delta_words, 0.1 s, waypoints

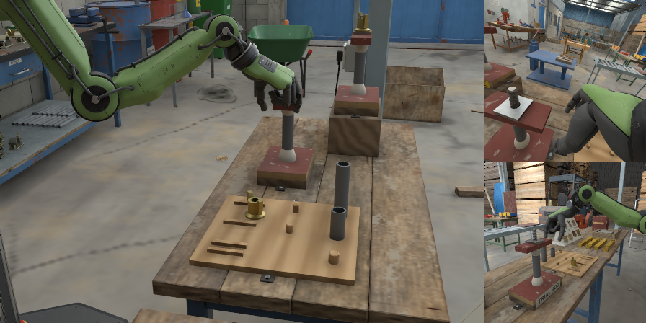R 82 333 1138, 13 94 33, 95 -2 -32, 40, tips 15 9 124, 15 83 125, 6 44 74, -10 40 66. Base. Camera 530, -1 38 93, 100 1 0

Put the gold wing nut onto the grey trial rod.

R left 31 down 37 near 66 tipnear 2 cw 1 close 21t501521498i501481498m500500497r500501498 B500500500
